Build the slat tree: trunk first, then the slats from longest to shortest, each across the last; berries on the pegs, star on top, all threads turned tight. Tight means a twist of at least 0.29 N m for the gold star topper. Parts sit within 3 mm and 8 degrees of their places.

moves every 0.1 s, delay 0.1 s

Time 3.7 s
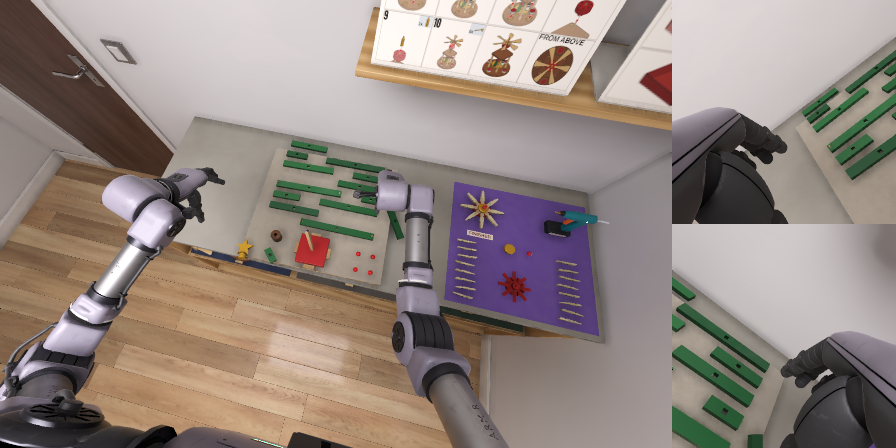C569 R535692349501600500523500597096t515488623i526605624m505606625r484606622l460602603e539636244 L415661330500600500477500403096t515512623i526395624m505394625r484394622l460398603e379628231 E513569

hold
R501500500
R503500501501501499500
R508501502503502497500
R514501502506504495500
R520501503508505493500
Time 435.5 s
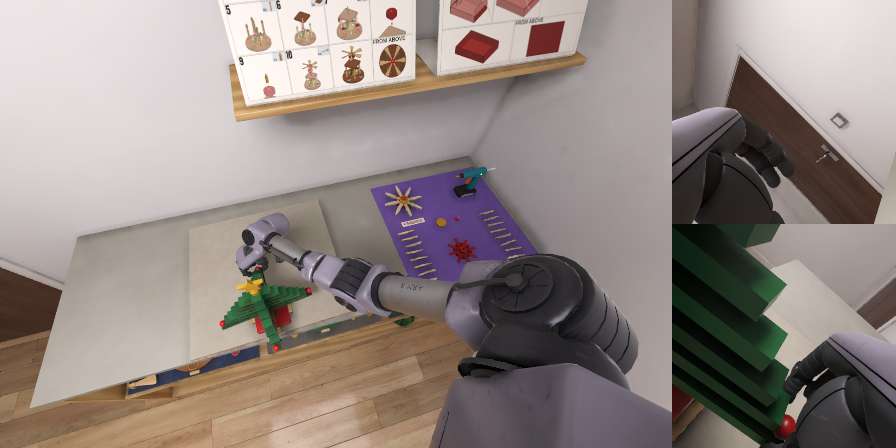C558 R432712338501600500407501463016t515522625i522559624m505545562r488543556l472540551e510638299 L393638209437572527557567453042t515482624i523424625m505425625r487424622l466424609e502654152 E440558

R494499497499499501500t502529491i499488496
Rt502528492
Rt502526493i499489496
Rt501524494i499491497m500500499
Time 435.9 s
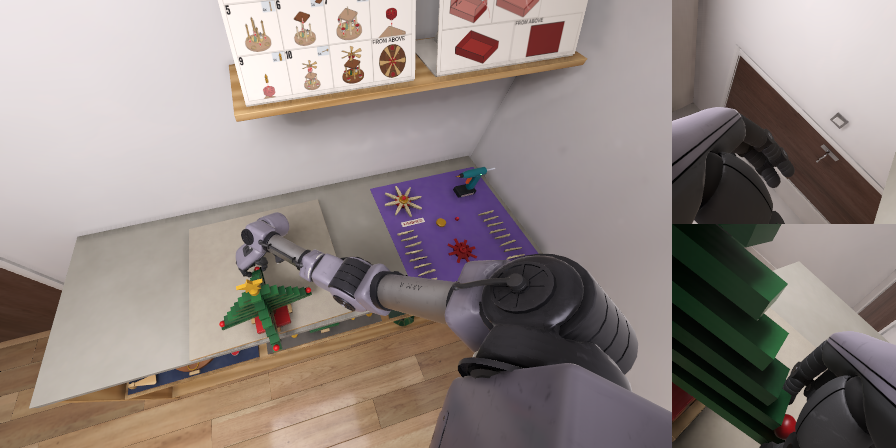C558 R432712337500600500408500462014t515523624i521558624m505545563r488543556l472540551e509637299 L394638209437572527557567453042t515482624i523424625m505425625r487424622l466424609e502654152 E440558

Rt501522494i499495498
R495500498500499501500t501518496i500498499
Rt501516497i500499500
R494499497500499501500
Rt500518496i500497499
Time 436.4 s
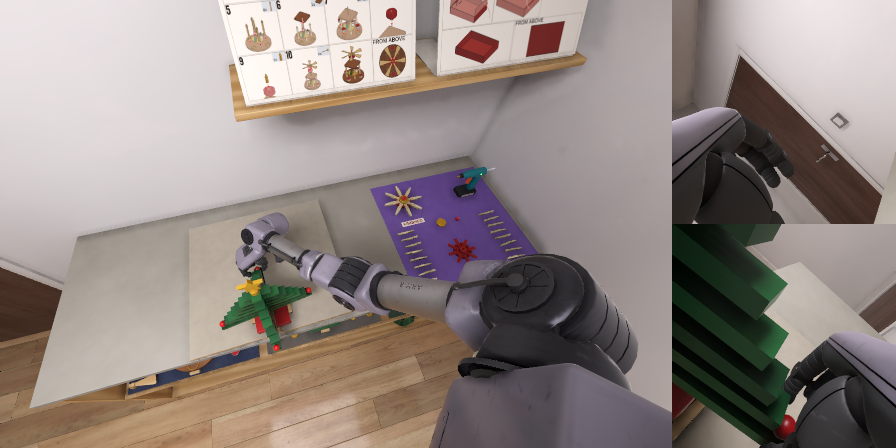C558 R432712337500600500408500461016t516522625i522559625m505545562r488543556l472540551e509637299 L394638209437572527557567453042t515482624i523424625m505425625r487424622l466424609e502654152 E440558

R494500497499499501500t500517496i500498499
R494500497t500516497i500499500
R494499497500499501500t500517497i500499500
R494499497500499501500t500520496i500497499
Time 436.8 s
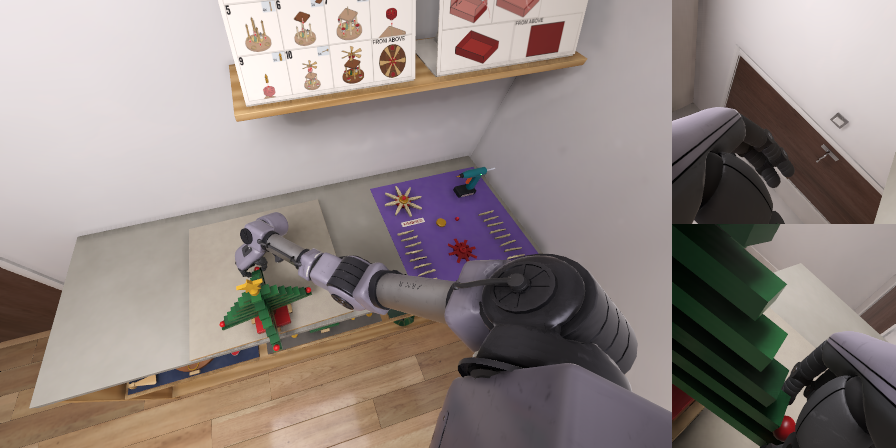C558 R431712337500600500408500460016t515521625i521558625m505545562r488543556l472540551e508636299 L394638209437572527557567453042t515482624i523424625m505425625r487424622l466424609e502654152 E440558

Rt500520496
Rt500518496i500499499
R494500497500499501500i500499500
hold
R495499498499500501500t501521495i500497499
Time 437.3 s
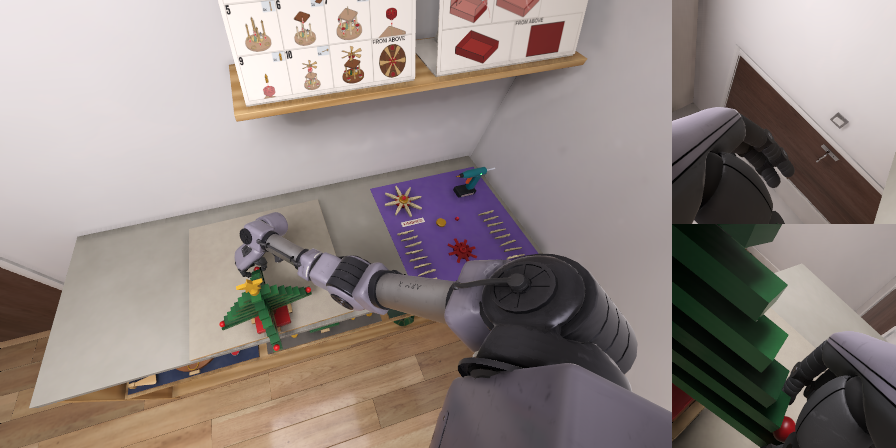C558 R431712337501600500409501459016t515521625i521558624m505545562r488543556l472540551e508636299 L394638209437572527557567453042t515482624i523424625m505425625r487424622l466424609e502654152 E440558

R497499498499502501500t500521495
R498499499500503501500t500519496i500498499
R499499500500504501500
R500499500500504501500t501519496
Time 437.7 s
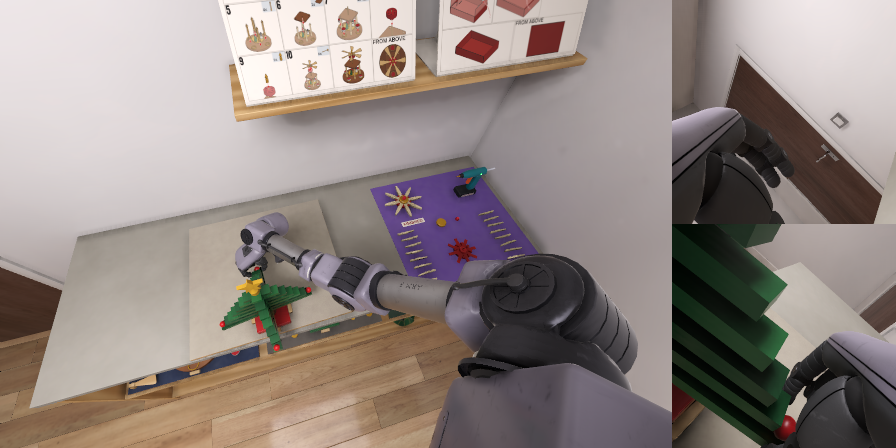C558 R432712337501600500408501461015t515522625i521559624m505545562r488543556l472540551e509637299 L394638209437572527557567453042t515482624i523424625m505425625r487424622l466424609e502654152 E440558

R501500501500504501500t501518496
R501500501500503501500
R500499501500502500500t502515497
R500500500500502500500t502514497
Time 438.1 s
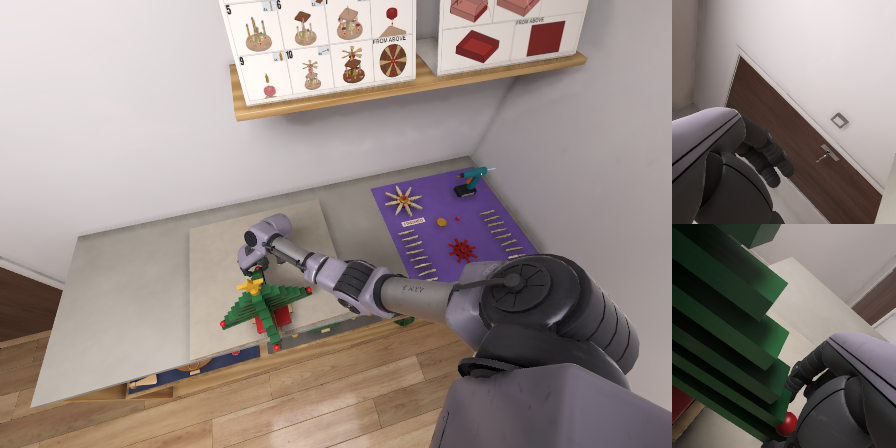C558 R433712338500600500406500466013t514525624i522561625m505545562r488543556l472540551e512639298 L393638209437572527557567453042t515482624i523424625m505425625r487424622l466424609e502654152 E440558

R499500500t502512497
Rt502511498i500495499
Rt502509498i500496499
Rt501508498i500497499m500500501r500500501
Rt501505499i500498499
Rt500501500i500499500m500500499r500500499
Rt499500500i500501500m500500499r500500499
